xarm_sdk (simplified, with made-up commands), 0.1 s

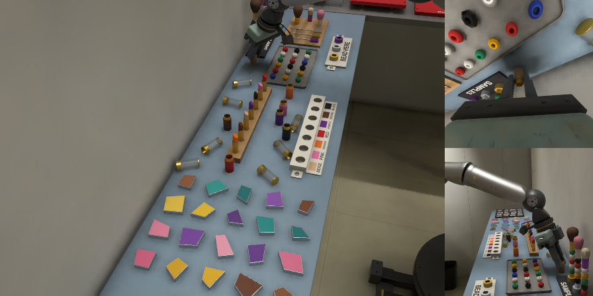R 819 -193 35, 35 -20 -91, 50 87 0, 20. Base. Camera 500 1000 689, 26 -72 -64, -95 -32 -3
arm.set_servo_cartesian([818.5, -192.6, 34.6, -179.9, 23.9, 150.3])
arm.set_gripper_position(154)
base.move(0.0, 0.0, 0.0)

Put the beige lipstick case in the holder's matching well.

arm.set_servo_cartesian([817.0, -191.8, 42.1, -179.9, 23.9, 150.3])
arm.set_gripper_position(3)
base.move(-0.3, 0.0, 0.0)
